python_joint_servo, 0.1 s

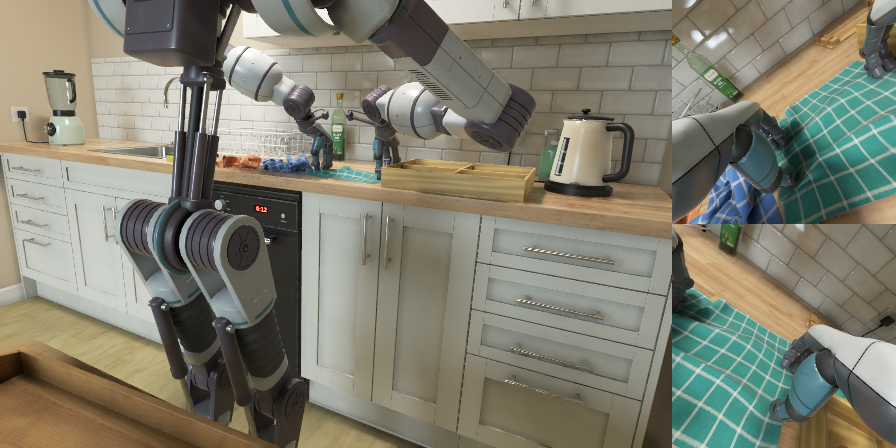R joints 62 36 -67 105 27 -79 63, 699 -75 930, 1 -1 -100, 100 -1 1, 59, tips 21 18 153, 30 98 154, 6 98 154. L joints 104 44 -122 109 40 -54 89, 686 162 930, -1 1 -100, -100 0 1, 40, tips 22 -34 152, 30 -91 154, 6 -97 154. Torso joints 553. Base. Camera -654 -606 1128, 86 45 -25, 47 -88 3
right.servo_j([1.082, 0.629, -1.168, 1.840, 0.469, -1.373, 1.107])
right.gripper.move(0.059)
right.move_thumb(0.021, 0.018, 0.153)
right.move_index(0.030, 0.098, 0.154)
right.move_middle(0.006, 0.098, 0.154)
left.servo_j([1.813, 0.763, -2.122, 1.897, 0.693, -0.942, 1.559])
left.gripper.move(0.040)
left.move_thumb(0.022, -0.034, 0.152)
left.move_index(0.030, -0.091, 0.154)
left.move_middle(0.006, -0.097, 0.154)
torso.move(0.553)
base.move(0.000, 0.000, 0.000)

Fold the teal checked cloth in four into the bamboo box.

right.servo_j([1.083, 0.627, -1.168, 1.836, 0.469, -1.372, 1.106])
right.gripper.move(0.060)
right.move_middle(0.006, 0.098, 0.155)
left.servo_j([1.827, 0.757, -2.140, 1.897, 0.704, -0.935, 1.564])
left.gripper.move(0.062)
left.move_thumb(0.021, -0.018, 0.154)
left.move_index(0.030, -0.102, 0.155)
left.move_middle(0.006, -0.097, 0.155)
torso.move(0.551)
